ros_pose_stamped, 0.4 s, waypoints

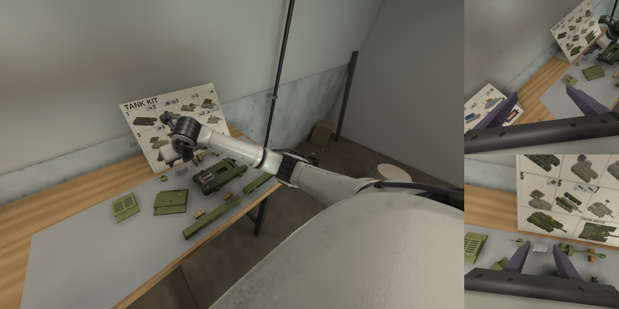R 620 -136 88, 59 4 -81, 8 -100 1, 60. L 466 295 351, 71 -23 -66, -50 -83 -25, 128. Base. Camera 138 -48 512, 61 -43 -67, -58 -81 0
right_pose: {position: {x: 0.6195, y: -0.1357, z: 0.0880}, orientation: {x: -0.951, y: -0.038, z: -0.308, w: 0.009}}
right_gripper: {position: 0.0599}
left_pose: {position: {x: 0.4663, y: 0.2955, z: 0.3514}, orientation: {x: -0.863, y: 0.293, z: -0.410, w: 0.006}}
left_gripper: {position: 0.1280}
base: {forward: 0.0000, left: 0.0000, turn_left: 0.000}

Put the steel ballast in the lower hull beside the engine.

right_pose: {position: {x: 0.6362, y: -0.1347, z: 0.0372}, orientation: {x: -0.951, y: -0.037, z: -0.308, w: 0.013}}
left_pose: {position: {x: 0.4660, y: 0.2952, z: 0.3515}, orientation: {x: -0.863, y: 0.293, z: -0.411, w: 0.006}}
base: {forward: 0.0001, left: 0.0000, turn_left: 0.000}
